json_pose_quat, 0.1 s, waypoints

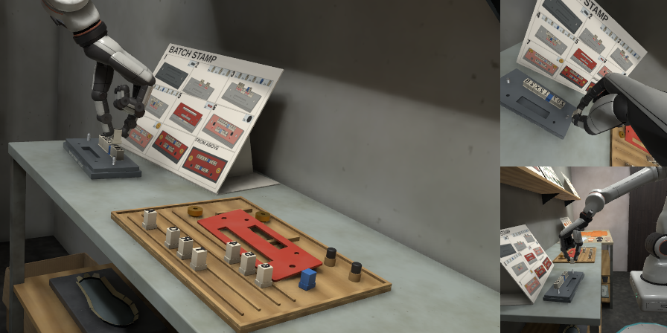R 493 53 108, -5 -1 -100, 100 -8 -5, 0, tips 30 50 177, 30 84 179, 7 58 91, -14 53 83, -30 53 77. Base. Camera 16 -1037 388, 58 76 -27, 81 -58 12
{"arm": {"position": [0.493, 0.053, 0.108], "rotation": [0.013, -0.735, -0.678, 0.020], "gripper": 0.000, "thumb": [0.030, 0.050, 0.177], "index": [0.030, 0.084, 0.179], "middle": [0.007, 0.058, 0.091], "ring": [-0.014, 0.053, 0.083], "little": [-0.030, 0.053, 0.077]}, "base": [0.000, 0.000, 0.000]}

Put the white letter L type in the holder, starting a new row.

{"arm": {"position": [0.482, 0.112, 0.097], "rotation": [0.020, -0.738, -0.675, 0.015], "thumb": [0.030, 0.053, 0.176], "index": [0.029, 0.080, 0.178], "ring": [-0.014, 0.054, 0.083], "little": [-0.029, 0.053, 0.078]}, "base": [0.000, 0.001, 0.000]}
